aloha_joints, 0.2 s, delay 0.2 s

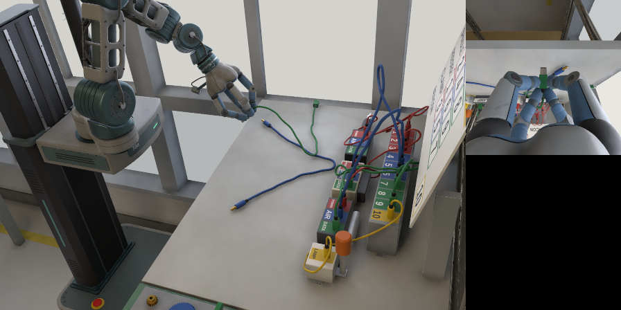R joints 36 -113 12 132 38 22 12, 457 160 932, 58 0 -81, 57 71 41, 13, tips 0 -19 157, 19 0 157, 0 12 156, -13 0 156. Torso joints 579. Base. Camera 938 -900 1634, -37 72 -59, 92 38 -12
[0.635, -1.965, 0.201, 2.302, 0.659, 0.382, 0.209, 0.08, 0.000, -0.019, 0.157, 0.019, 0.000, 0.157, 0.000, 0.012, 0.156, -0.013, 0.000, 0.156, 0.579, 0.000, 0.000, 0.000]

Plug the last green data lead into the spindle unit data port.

[0.748, -2.048, 0.122, 2.442, 0.617, 0.326, 0.235, 0.00, 0.000, 0.008, 0.140, -0.020, 0.000, 0.128, 0.000, -0.023, 0.127, 0.025, 0.000, 0.127, 0.579, 0.000, 0.000, 0.000]
